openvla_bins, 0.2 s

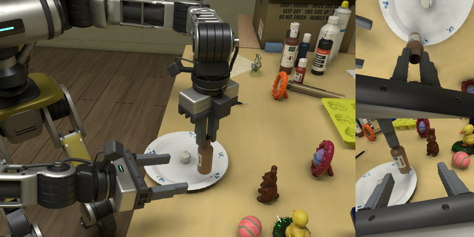R -11 106 604, 88 -2 47, 40 54 -74, 75. L 59 40 643, 0 81 59, 81 -35 48, 18. Camera 541, 0 -81 -59

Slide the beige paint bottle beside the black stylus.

99 125 109 128 128 128 174 139 113 149 128 128 128 0
